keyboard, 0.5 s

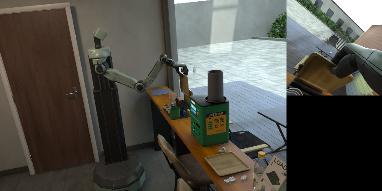R 326 539 2159, 28 96 3, 95 -28 15, 1, tips 19 44 148, 30 63 150, 8 65 150, -13 52 67. Base. Camera 881, -3 31 95, 99 11 0

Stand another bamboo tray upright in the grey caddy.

> d1 f68 x1
